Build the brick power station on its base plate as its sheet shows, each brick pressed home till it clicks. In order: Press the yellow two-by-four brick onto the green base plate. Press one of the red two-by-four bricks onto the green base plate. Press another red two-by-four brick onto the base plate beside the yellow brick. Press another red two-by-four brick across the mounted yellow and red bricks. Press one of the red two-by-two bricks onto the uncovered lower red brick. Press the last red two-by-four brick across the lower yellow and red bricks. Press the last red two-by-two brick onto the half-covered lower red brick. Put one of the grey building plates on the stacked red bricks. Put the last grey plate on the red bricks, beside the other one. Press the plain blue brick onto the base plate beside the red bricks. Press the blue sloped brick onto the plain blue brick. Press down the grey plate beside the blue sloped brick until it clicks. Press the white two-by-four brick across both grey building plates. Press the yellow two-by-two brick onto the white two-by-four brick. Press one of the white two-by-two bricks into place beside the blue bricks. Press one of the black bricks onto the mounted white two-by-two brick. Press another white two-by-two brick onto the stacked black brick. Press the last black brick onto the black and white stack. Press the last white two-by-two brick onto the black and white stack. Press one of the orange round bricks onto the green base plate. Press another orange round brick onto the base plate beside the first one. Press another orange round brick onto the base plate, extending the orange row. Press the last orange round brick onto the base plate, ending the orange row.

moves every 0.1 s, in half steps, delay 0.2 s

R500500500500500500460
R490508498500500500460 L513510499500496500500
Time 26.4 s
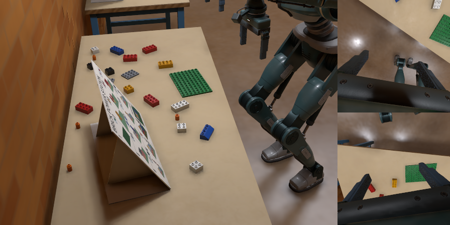C535 R545682695500600500541500409110e541639768 L568678584499600500459499591110e642635576

R473520494500502500460 L529524496500490500500
R451536490500506500460 L551540492500478500500
R434552484500508500467 L571556490500468500500
R422560484500510500500 L584566489500460500500
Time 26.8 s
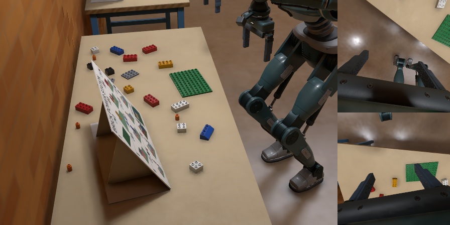C535 R541685694500600500540500408087e540640768 L573682584499600500454500589110e645636575

R418562483500510502500 L588568490500458500500
R418562483500512502500 L581564492500460498500
R418562481500512502500 L573556493500466498500
R418564481500512500500 L558546494500474498500
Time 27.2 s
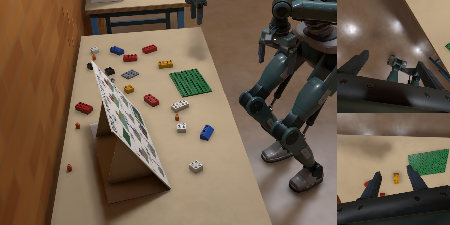C535 R524698690500600500533500406058e538647764 L591696581499600500430500571110e662645571

R416564483500512502500e493526456 L546534495500482500500
R420564483500512502500e497526456 L525520497500490500500
R422566484498510502500e496532448 L511508498
R432568484498508502500
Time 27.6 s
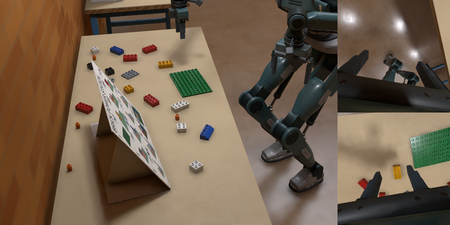C535 R506711687500600501524501403058e536654756 L602705580499600500418500558110e676653571

R446564487500508502500
R463554490500506502500
R480544496500504502500
R492528498
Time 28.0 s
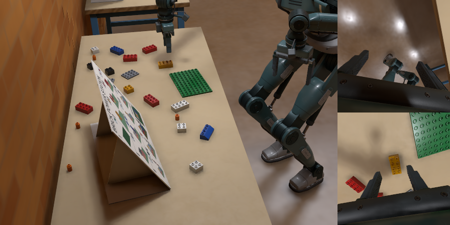C535 R494724684501600500518500402058e536661745 L603706580500600500418500557110e677654571

R498512500
hold
hold
R500502500500500500492
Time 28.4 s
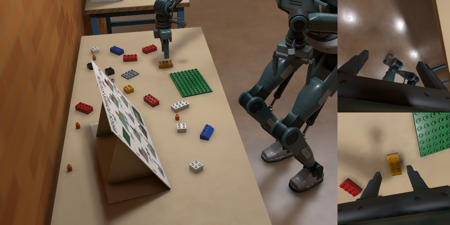C535 R491731683500600500517500401058e537665742 L603705580500600500418500557110e677654571

R498514498
R497530495500502500500
R496542497
R498546498500502500500
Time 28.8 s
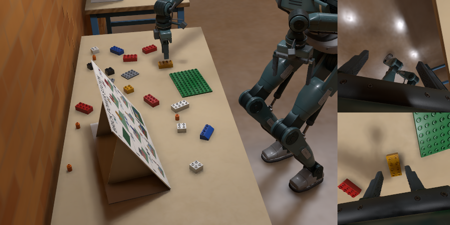C535 R491733683500600500516500401050e537665741 L603705580500600500418500557110e677654571

R498540500
R500530500
R500514500
hold
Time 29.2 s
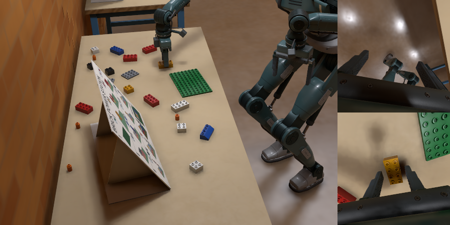C535 R490742683500600500515500401050e538670739 L603706580500600500418500557110e677654571

R500500500
R500500500500500500472
hold
hold
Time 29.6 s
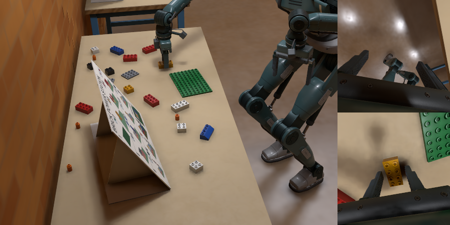C535 R491743683500600500515500401050e538671738 L603705580500600500418500557110e677654571

hold
hold
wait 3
R500478500
R500456500
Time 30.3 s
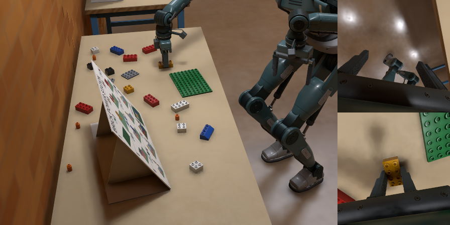C535 R491743683500600500515500401031e538671738 L603705580500600500418500557110e677654571

R505446495
R513448486500498500500
R531458470500496500500
R549470449500494500500
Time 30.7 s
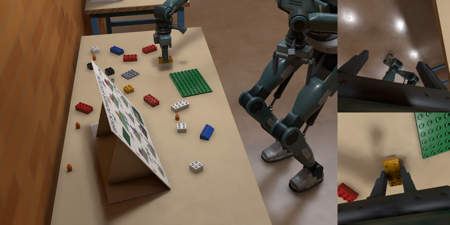C535 R491737683500600500515500401031e537667740 L603705580500600500418500557110e677654571

R565482434500492500500
R573490425500490500500
R575500424500490498500
R572508429500492498500
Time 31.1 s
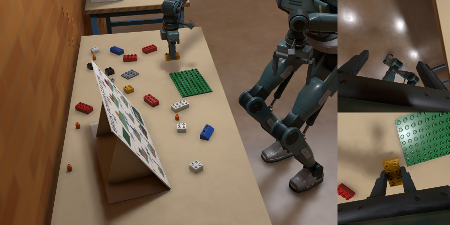C535 R501728672500600500519500402031e537664737 L603705580500600500418500557110e677654571

R559520443500494500500
R543530458498494500500
R523536476498496500500
R508536491
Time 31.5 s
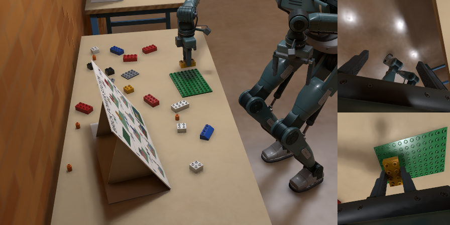C535 R516730657500600501526501403031e540665727 L603706580500600500418500557110e677654571

R500522498
hold
R500500500
hold
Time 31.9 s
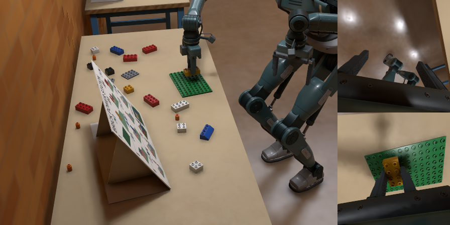C535 R519737654500600500527500404031e541668724 L603706580500600500418500557110e677654571

R500502500
R498510500
R496516499502498500500
R498516500
R500512500
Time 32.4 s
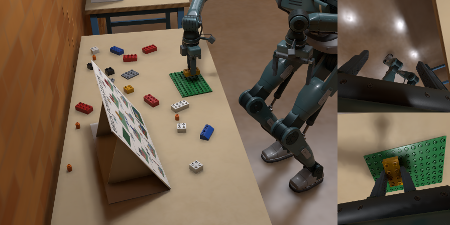C535 R519737654500600500527500404031e541669724 L603705580500600500418500557110e677654571

R500508502
R498508500
R498512500
R500520500
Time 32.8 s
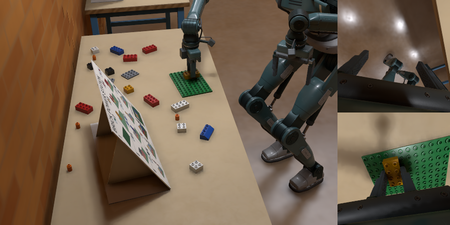C535 R518740654500600501528501404031e542670723 L603705580500600500418500557110e677654571

R500526500
R500530500
R500532500
R500524500
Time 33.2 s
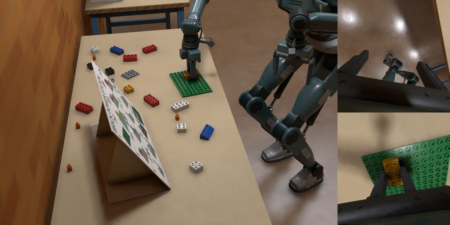C535 R518741654500600500528501404031e542671722 L603705580500600500418500557110e677654571

R500514500
R500504500
R500502500
hold
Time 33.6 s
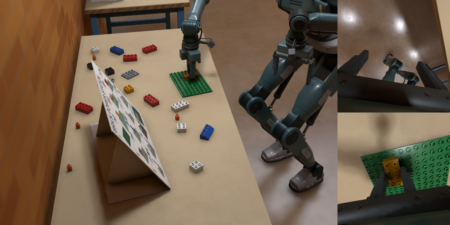C535 R518741654500600501528501404031e542671722 L603706580500600500418500557110e677654571

hold
hold
R502502500500500500510
R502502500500500500509
hold
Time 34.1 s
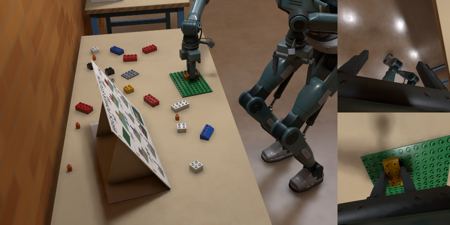C535 R518741654500600501528501404031e542671723 L603705580500600500418500557110e677654571

hold
R500496500
R500478500
R498458502500502500500
R491452512500508500500
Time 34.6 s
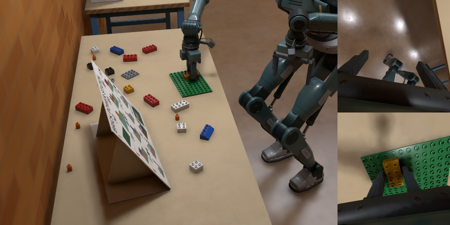C535 R518742654500600501528501404040e542671723 L603705580500600500418500557110e677654571

R482456527500514500540
R466466548498524500540
R449474569500536500539
R440484584500544500500
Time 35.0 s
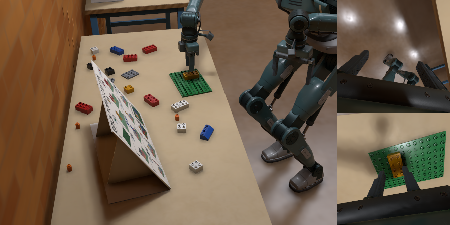C535 R516732657499600500523501403043e540666727 L603705580500600500418500557110e677654571

R439490587500546498500
R439494589500550498500
R438494591500552500500
R438496591500552500500e497488556
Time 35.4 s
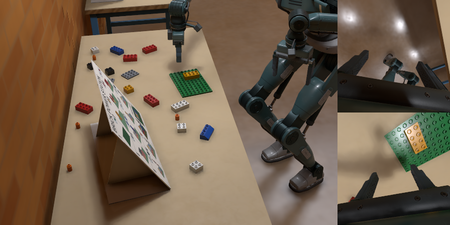C535 R506728671499600500497500400074e537663740 L603705580500600500418500557110e677654571

R439496589500552500500e499488547
R436496591500554500500e500498541
R436498591500552500500
R439504589500546500500
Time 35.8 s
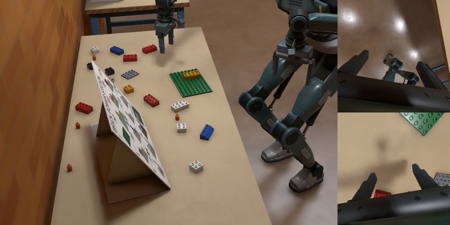C535 R493727691500600500459500409082e536662752 L603706580500600500418500557110e677655571

R442506584502542500500
R451514571502536500500
R462522555500526502500
R477530534500516502500
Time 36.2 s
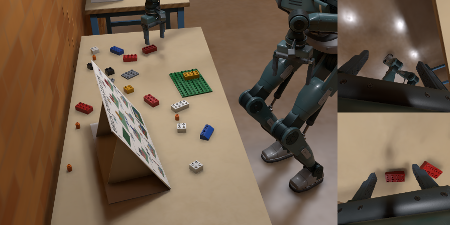C535 R479727711500600500428500430082e536663758 L603705580500600500418500557110e677654571

R489530514500510500500
R498520502
hold
R500500500
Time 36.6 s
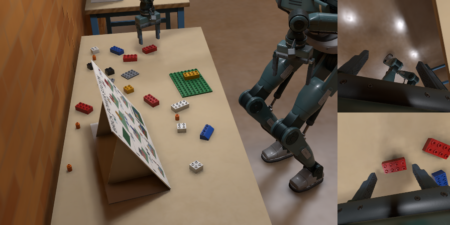C535 R472732721500600500417500444082e536666758 L603705580500600500418500557110e677654571

hold
R500502500
R498518502500498500500
R495538503500496500500
R497544504
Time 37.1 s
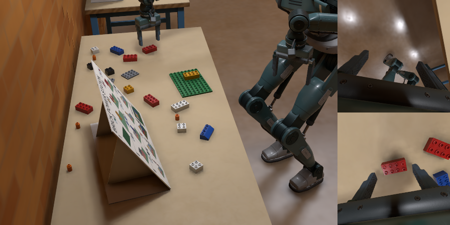C535 R472734721500600500416500445082e536667758 L603705580500600500418500557110e677654571

R500538502
R500522500
hold
hold
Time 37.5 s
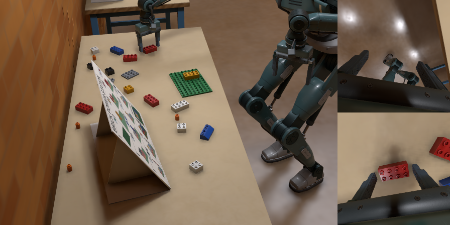C535 R472743722500600500417500444082e537671755 L603705580500600500418500557110e677654571

R500500500502500500472
hold
hold
hold
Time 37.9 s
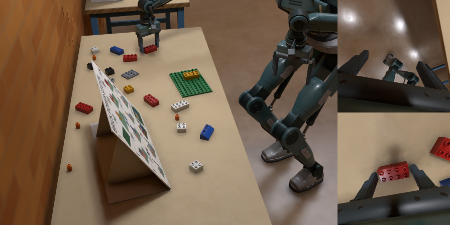C535 R472743722500600500417500444071e537672754 L603705580500600500418500557110e677654571

hold
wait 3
R500478500
R500454498
R505446495498502500500
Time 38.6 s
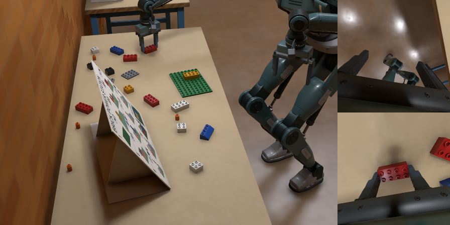C535 R472743722500600501417500444062e537672754 L603705580500600500418500557110e677654571

R513452484498504500500
R528460461500506500500
R546470436500508500500
R559482422500510500500
